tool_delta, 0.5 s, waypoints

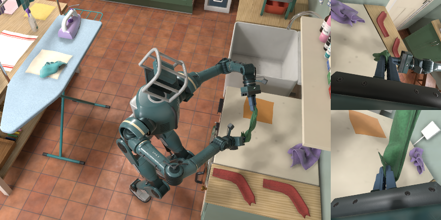R 435 1503 967, 73 52 46, 68 -62 -39, 4. L 475 1353 1066, 16 63 -76, -78 -39 -49, 7. Base. Camera 2458, 0 79 61, 100 0 0

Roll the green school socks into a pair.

R499499501500500531501 L492498502496500496499 B500500500
